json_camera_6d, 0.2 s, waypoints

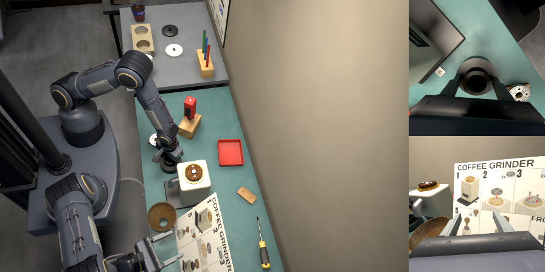R -102 369 1072, 83 -24 50, 48 76 -43, 72. L -148 101 1372, -5 51 86, -80 -53 27, 72. Base. Camera 1281, 5 -52 -85
{"right": {"position": [-0.102, 0.369, 1.072], "rotation": [0.275, -0.597, -0.754, 0.480, 0.765, -0.430], "gripper": 0.072}, "left": {"position": [-0.148, 0.101, 1.372], "rotation": [-0.593, 0.675, -0.439, -0.804, -0.530, 0.270], "gripper": 0.072}, "base": [0.000, 0.000, 0.000]}

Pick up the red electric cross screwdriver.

{"right": {"position": [-0.111, 0.337, 1.078], "rotation": [0.294, -0.655, -0.696, 0.636, 0.678, -0.369], "gripper": 0.072}, "left": {"position": [-0.146, 0.086, 1.346], "rotation": [-0.591, 0.678, -0.437, -0.805, -0.528, 0.270], "gripper": 0.072}, "base": [0.000, 0.000, 0.000]}
